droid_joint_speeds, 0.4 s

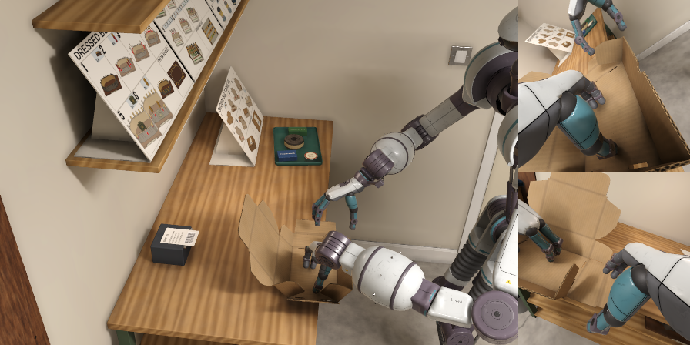R joints 28 36 -51 126 8 -73 72, 521 -18 898, 9 30 -95, 100 -6 8, 100, tips 22 -2 153, 30 118 154, 6 118 154. L joints 35 49 -41 102 77 -58 -56, 598 208 864, 21 1 -98, -15 99 -3, 84, tips 20 -5 153, 30 -109 155, 6 -109 154. Torso joints 563. Base. Camera 699 1495 2149, 5 -82 -57, -100 -5 0

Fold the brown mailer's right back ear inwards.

[0.30, -0.06, 0.15, -0.43, 0.62, 0.02, -0.14, 0.16, 0.000, 0.000, 0.000, 0.000, 0.000, 0.000, 0.000, 0.000, 0.000, 0.00, 0.00, 0.00, 0.00, 0.00, 0.00, 0.00, 0.31, 0.000, 0.000, 0.000, 0.000, 0.000, 0.000, 0.000, 0.000, 0.000, -0.001, 0.000, 0.000, 0.000]
